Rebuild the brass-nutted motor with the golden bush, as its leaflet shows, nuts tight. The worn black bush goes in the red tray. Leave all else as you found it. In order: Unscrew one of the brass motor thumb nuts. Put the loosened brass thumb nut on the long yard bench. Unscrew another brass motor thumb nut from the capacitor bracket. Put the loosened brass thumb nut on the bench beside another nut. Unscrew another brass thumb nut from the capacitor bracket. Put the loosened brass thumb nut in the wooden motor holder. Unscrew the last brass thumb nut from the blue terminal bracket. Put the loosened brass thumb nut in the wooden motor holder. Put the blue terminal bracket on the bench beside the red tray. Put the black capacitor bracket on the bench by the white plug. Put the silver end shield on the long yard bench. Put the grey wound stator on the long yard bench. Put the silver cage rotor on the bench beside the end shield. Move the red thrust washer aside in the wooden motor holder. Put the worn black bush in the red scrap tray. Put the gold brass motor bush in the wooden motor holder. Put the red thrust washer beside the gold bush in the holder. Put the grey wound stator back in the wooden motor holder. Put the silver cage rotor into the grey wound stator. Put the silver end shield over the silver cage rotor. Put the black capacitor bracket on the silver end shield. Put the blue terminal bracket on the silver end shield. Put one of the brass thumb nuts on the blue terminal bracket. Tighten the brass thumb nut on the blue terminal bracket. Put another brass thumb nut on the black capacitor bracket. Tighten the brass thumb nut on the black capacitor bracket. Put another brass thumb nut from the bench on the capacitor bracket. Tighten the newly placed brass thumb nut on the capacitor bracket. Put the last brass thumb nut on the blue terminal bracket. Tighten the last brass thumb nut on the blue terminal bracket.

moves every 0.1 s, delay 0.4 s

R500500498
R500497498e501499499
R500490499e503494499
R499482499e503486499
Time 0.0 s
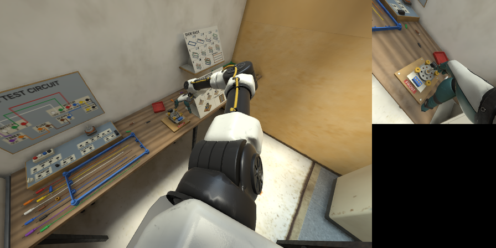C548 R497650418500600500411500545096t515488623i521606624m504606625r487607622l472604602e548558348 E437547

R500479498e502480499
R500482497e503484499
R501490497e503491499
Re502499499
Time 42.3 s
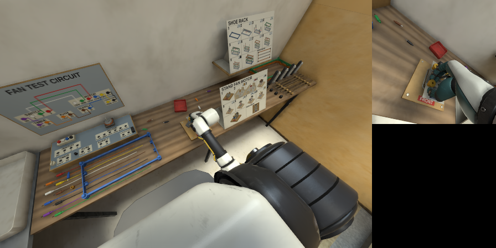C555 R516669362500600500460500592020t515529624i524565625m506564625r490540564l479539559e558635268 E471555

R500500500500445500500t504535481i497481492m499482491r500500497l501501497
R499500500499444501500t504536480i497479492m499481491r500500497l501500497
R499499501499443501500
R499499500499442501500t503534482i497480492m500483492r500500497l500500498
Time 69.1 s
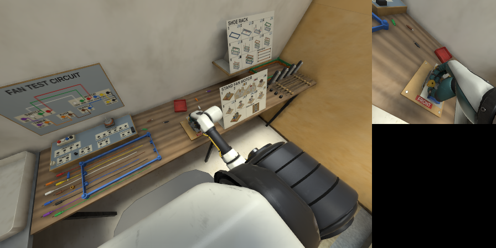C555 R516668362499600500451500587020t515530624i524565625m506565625r490542557l478541552e564633272 E471555

Rr500500502l500500502
Rr500500502l500500502
R498501499
hold
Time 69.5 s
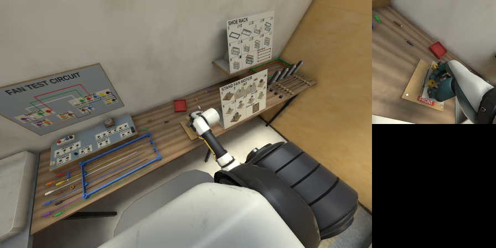C555 R516669362500600500460500592024t515527624i524566625m506566625r490540564l479539557e559635268 E471555

hold
R499501500
hold
hold
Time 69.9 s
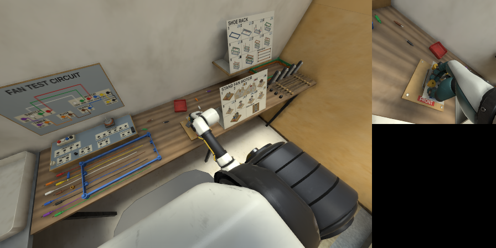C555 R516669362500600500460500592024t515527625i524566625m506566625r490540566l478539559e558635268 E471555

Rt500505500i500496501m500496501
R499501500500496500500
R500501500500478500500t500502500i500498500m500499500
R500501500499459500500t501511497i499495498m500495498r500500499l500500499
R500501500499448500500t500502500i500499500m501498500r500499500l500499500
R500500501500445501500t500501500i500498500m500499500r500500501
R499500500500444501500t500507498i499495499m500496498r500500499l501500499
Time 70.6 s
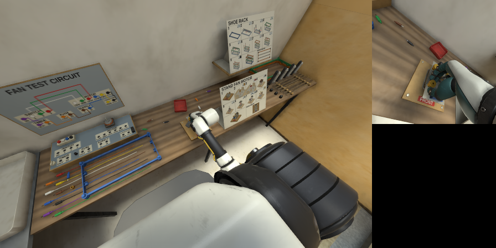C555 R516669362500600500459500591018t515531625i524563626m506563626r490540566l479539559e559635268 E471555

R499500500499442501500t500513496i499493498m500494497r500500497l501501497
R499500500499441501500t499509497i499495498m500496498
R500499500499438501500t499506498i500497499m500498499r500500497l501500497
R499499500500442501500t499504498i499498499r500500497l500500498
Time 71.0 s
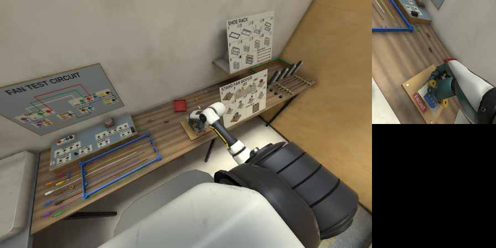C555 R516669362501600500413501549016t516532625i524562626m506563626r490540566l478539559e572628281 E471555

R498497500499462501500t499504499i499497499l500500498
R498496499499484500500t500508498i499495499m500496499r500500497l500500498
Rt500514496i499493498m500494498l500501498
Rt500516495i499493498r500501498l500501498
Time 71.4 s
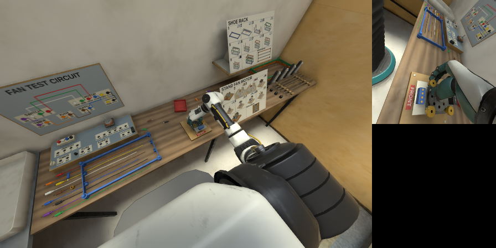C555 R516669362500600500404501472014t516533624i524562625m506563625r490540563l479540556e564623297 E471555

Rt500514496m500493498r500501498l500501498
Rt499510497i499495498m500495498
Rt499508498i499496499m500496499r500501498l500501499
Rt499506498i500498499m500497498r499502499
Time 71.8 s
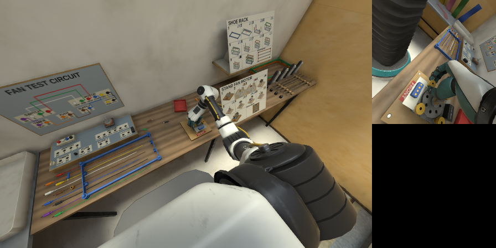C555 R516669362500600500419500441014t516532624i524561625m506562625r490540559l479540554e554622304 E471555

Rt499505499i500498500m500498499r499502500l500500501
Rt498504499i500499500m500499499r500500502l501499502
Rt498503499r500499503l501499503
Rr500499503l501499503
Rt499503499m500499500
Rt500502500i500499500l500500501
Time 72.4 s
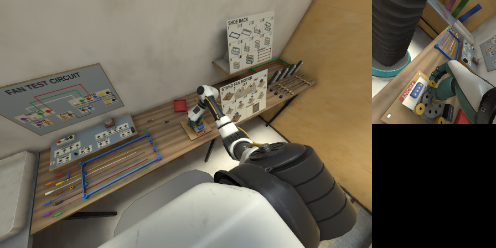C555 R516668362500600500419500441015t516532625i524561625m506562625r490542557l478542552e554622304 E471555

R500500499500501500500t501500500i500501500m500501500r500500498l500500498
R500500499501516500500t500498500i500503500m500502500l500500498
R500502499501540499500t500496500i500505500m500505500
R501502498500556499500m500503500
R500501498500560500500
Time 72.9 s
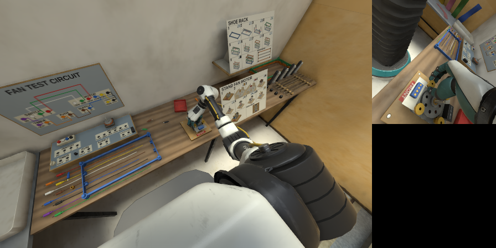C555 R516668362500600500419500441016t515531625i524562626m506563626r490541561l479540555e554622304 E471555

R499501498500559501500r500500502l500500502
R498503498501558501500r500499504l500499504
R498504498501552501500t501500500
R499504498501533500500
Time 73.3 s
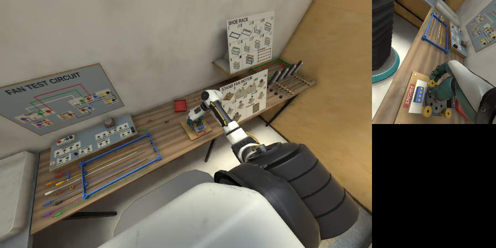C555 R516668362501600500402501482024t515527625i524566626m506566626r490541559l479540553e566623296 E471555

Rr500500502l501500501
Rl501500501
R500501500500501500500r500500502l500500502
R499501499r500500502
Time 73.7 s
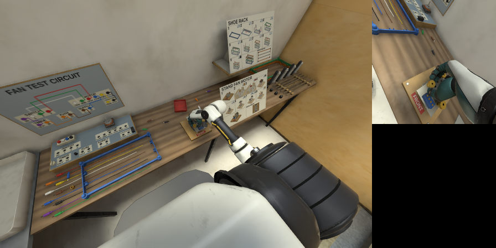C555 R516668362500600500417500555025t514527625i524567626m506566625r490540562l478539557e572628280 E471555

Rl500500501
hold
Rt500502500i500497500m500498500
R499501500500499500500t500507498i499495499m500497499
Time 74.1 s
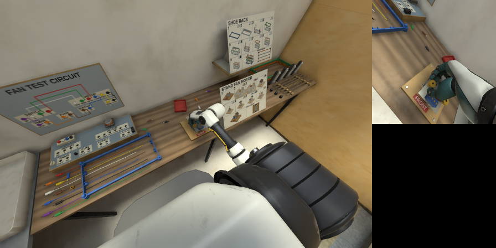C555 R516669362500600500424500566024t515527625i524567626m506566625r490540564l479539559e570629276 E471555

Rt502524492i498487496m500489496r500501498l500500499
R500501500500485500500t501509498i499495499m500496499r500501500l501500500
R500500500500465500500t502523491i498488496m499490496r500500498l500500498
R500500501500450500500t505537482i497481492m499483492r500500497l501500497
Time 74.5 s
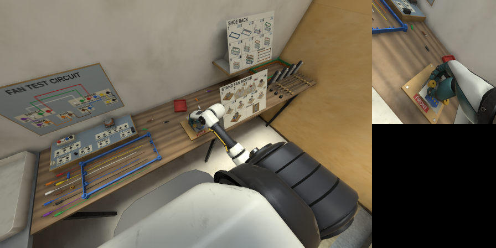C555 R516669362500600500424500566022t515528625i524565626m506565625r490540566l479539559e570630276 E471555

R499501501500443500500t504536482i497480492
R499500501500441500500t503533484m500485493r500500497l501501497
R498500500500438501500t500528487i498484494m500489495r500500497
R498499499499441501500t498522490i498486495m500491496l500500498
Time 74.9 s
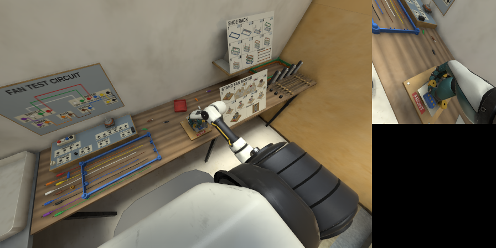C555 R516669362500600500408500540013t516534623i523562625m506562624r490540564l479539558e573627281 E471555

R498498499499462501500t496517494i498489497m500494498r500501497l500500498
R499497499499484500500t495511496i498492498m500496499l500500498
Rt496508497i499494498m500498499r500501498l500501498
R499499499t497504499i499496499m500499499r499501498
